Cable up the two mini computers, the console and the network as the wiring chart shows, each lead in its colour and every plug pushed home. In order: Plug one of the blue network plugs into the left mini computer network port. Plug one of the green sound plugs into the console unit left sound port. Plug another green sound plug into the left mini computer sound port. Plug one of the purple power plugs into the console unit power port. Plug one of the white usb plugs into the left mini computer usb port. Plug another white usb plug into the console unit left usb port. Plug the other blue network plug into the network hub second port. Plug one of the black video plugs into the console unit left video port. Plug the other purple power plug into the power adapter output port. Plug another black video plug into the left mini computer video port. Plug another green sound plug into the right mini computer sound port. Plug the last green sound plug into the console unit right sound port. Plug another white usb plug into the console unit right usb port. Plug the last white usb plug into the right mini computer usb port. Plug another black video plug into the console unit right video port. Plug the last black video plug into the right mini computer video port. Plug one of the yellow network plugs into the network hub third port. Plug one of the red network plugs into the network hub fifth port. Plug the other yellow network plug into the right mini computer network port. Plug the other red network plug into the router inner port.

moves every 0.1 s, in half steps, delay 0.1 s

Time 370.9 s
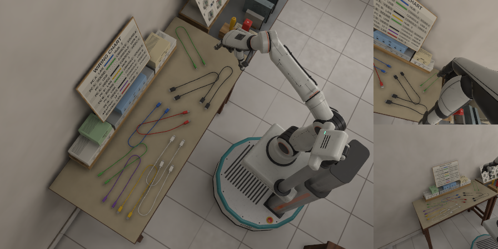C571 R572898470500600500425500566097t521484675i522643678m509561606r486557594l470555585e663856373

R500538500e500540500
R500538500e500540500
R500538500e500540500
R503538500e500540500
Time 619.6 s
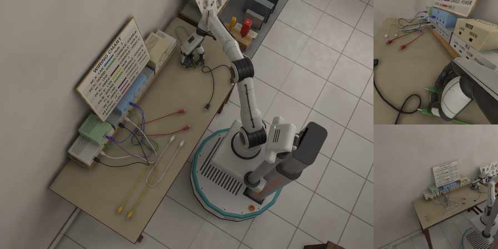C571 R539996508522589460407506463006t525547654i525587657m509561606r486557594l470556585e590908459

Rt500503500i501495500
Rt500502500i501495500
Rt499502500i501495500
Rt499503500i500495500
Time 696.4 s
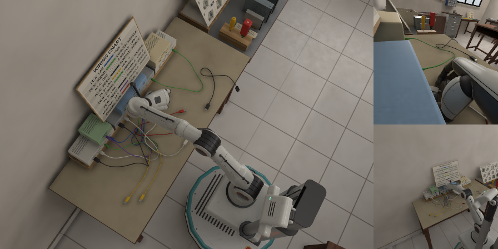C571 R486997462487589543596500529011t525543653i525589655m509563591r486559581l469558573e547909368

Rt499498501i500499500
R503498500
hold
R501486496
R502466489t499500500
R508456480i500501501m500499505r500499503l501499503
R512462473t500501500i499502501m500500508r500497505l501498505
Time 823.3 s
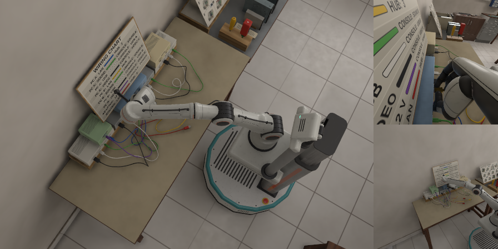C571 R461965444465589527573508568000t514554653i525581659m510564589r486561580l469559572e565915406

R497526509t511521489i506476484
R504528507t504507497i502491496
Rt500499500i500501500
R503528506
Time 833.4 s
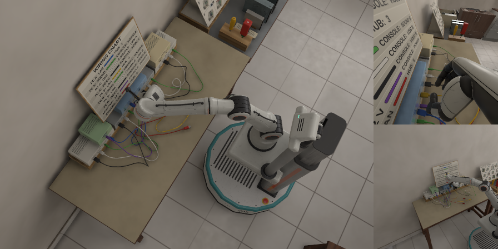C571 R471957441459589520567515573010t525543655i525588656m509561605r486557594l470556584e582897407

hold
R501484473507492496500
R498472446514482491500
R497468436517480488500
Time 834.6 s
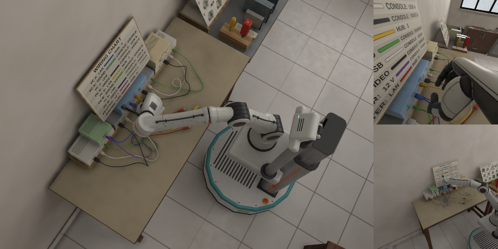C571 R470951428463589525556500583009t524544655i525589656m509561605r486557594l470555585e580899400

Rt501463522i496545519
Rt500451514i498544510
Rt497461502i501525501
Ri502513497
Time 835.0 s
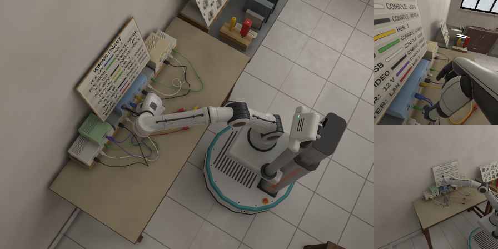C571 R470951428463589525556500583072t525505678i520636679m509562605r486557594l470555585e580899400

Ri501506498
hold
hold
R493506502500498500500t500511502i500488502
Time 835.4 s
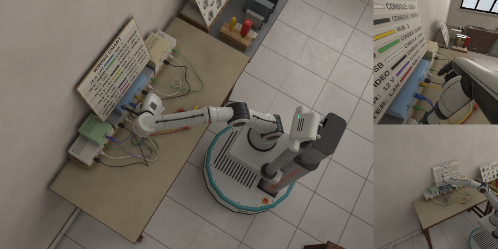C571 R470951428463589525556500583099t521484675i522648676m509562605r486557594l470555585e580899400

R480516503t500516502i500482502
R478522506t500515501i500484501
R485518508500500503500t500510500i500488500
R495508506t499510499i499488500
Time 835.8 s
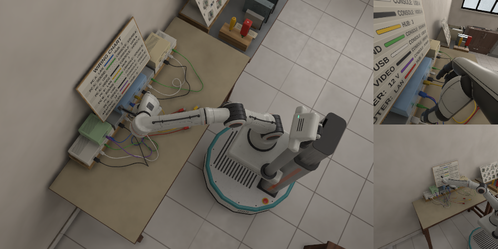C571 R465955429463590525556500583073t522501677i522629678m509562605r486557594l470555585e577902400

Rt499511500i499487500
Rt500511500i500488500
R503498500t500511500i500488500
Rt500510500i500488500
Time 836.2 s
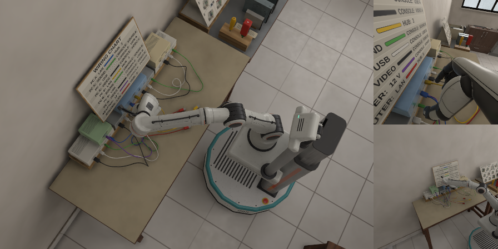C571 R465956429462589525556500583052t521514677i521613678m509562605r486557594l470555585e577902400

Rt500510500i500488500
Rt500510500i500488500
Rt500510500i500488500
Rt500511500i500488500
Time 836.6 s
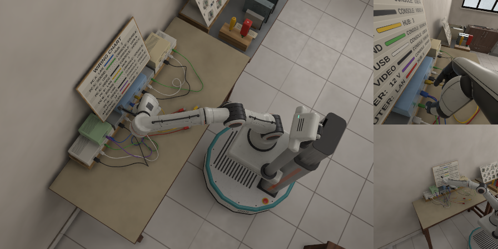C571 R465956429462589525556500583031t521527677i521598678m509561605r486557594l470555585e577902400

Rt500511500i500494500
Rt500512500i500495500
Rt501503499i501494499
Rt502518494i503478493m500500497r500500497l501501497
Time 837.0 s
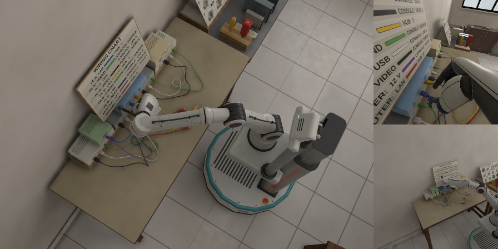C571 R465956429462589525556500583012t521541677i522588678m509561605r486557594l470555585e577902400

Rt500503500i499500500m500500501r499500500l501500500
Rt499499502i499507502r500500501l500500501
Rt499495503
R504498501
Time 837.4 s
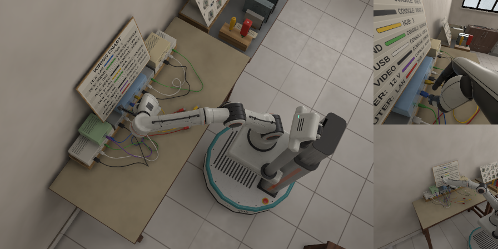C571 R465956429462589525556500583007t521545677i522585678m509562606r486557594l470555585e577902400

hold
hold
hold
R489508506
R473520511
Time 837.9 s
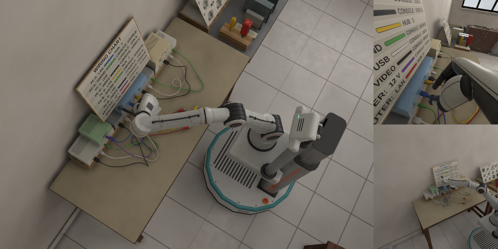C571 R465956429462589525556500583007t521545677i522586678m509562606r486557594l470556585e577902400

R473528511
R483524506
R494512503
R501502501
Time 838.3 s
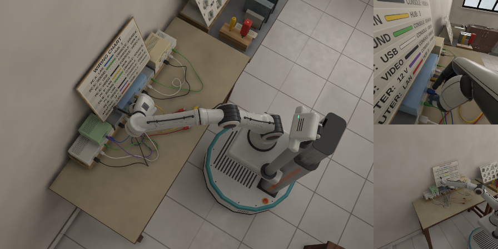C571 R459962431463589525556500583007t521545677i522586678m509562606r486557594l470556585e572907401

hold
hold
Rt500504500i500498500
Rt500506500i500496500
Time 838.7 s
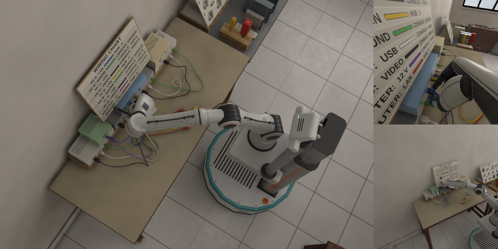C571 R460962431462589525556500583007t521545677i522586678m509562606r486557594l470556585e572907401

Rt500506500i500495500
Rt500501500i500495500
Rt500502499i500499500
R499498504t502519494i503483494m500500497r500500498l501500498
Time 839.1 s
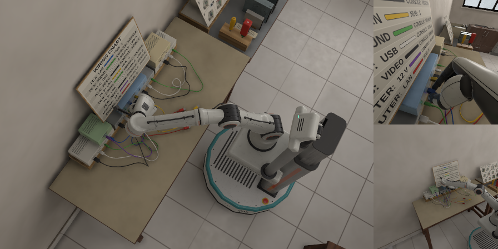C571 R460962431462589525556500583001t521549677i522582679m509562606r486557594l470556585e572907401

R495498506t504537485i506467485m500499495r500500496l501500496
R493498507t506548476i509456475r500500496
R493498507t507546477i509455475m500500495r500500496l501501496
R493498504t508545478i509454474m500500495r500500496l501501496
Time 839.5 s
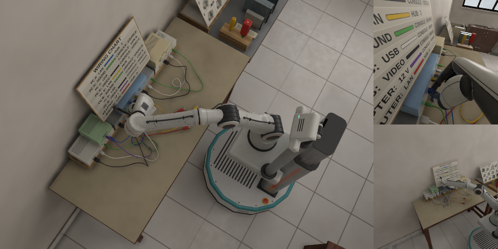C571 R459962432463589525556500583000t519554675i523582678m509561601r486557590l470556581e571909401

R493498504t509544479i509454475r500500496
Rm500500496r499501496l500501497
Rm500500496r499501496l500501497
R495498506
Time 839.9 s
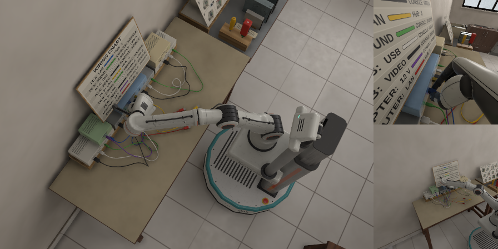C571 R458962432463589525556500583000t519555675i523582678m509561596r486557585l470557576e570909401

R492500506t510543479m500500496r500501497l500501497
hold
Rm500501497r500502498l500501498
R493500507
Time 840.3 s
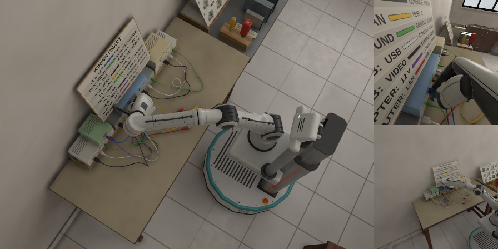C571 R458962432463589525556500583000t518555675i522582678m509562591r486559581l469559573e569910401

Rt511543479m500502498r499502498
R490500507
hold
R489500509501504501500t509544478r500501499
R486500509501508501500
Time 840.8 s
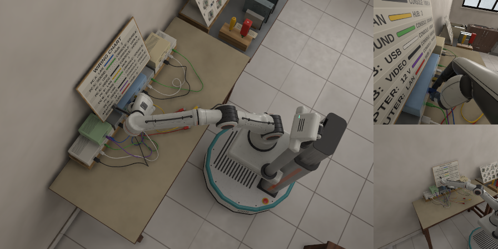C571 R458962432463589525557500582000t518555675i522582678m509564589r485560580l469559572e569910401

R486500509501508501500
R489500509501508501500
R490500510501506501500
hold
